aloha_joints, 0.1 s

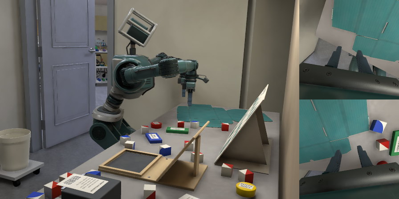R joints 108 47 -99 120 -77 88 -108, 379 -162 872, 1 0 -100, 0 -100 0, 43. L joints 112 68 -108 128 98 -87 58, 350 268 842, 0 0 -100, 1 -100 0, 40. Torso joints 244. Base. Camera 315 -1852 1218, -9 98 -19, 99 10 3
[1.949, 1.195, -1.884, 2.228, 1.706, -1.523, 1.017, 0.36, 1.891, 0.814, -1.727, 2.095, -1.351, 1.529, -1.886, 0.39, 0.244, 0.000, 0.000, 0.000]

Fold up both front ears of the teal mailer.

[1.903, 1.188, -1.921, 2.232, 1.645, -1.468, 1.026, 0.04, 1.820, 0.882, -1.779, 2.198, -1.459, 1.466, -1.852, 0.07, 0.245, 0.000, 0.000, 0.000]
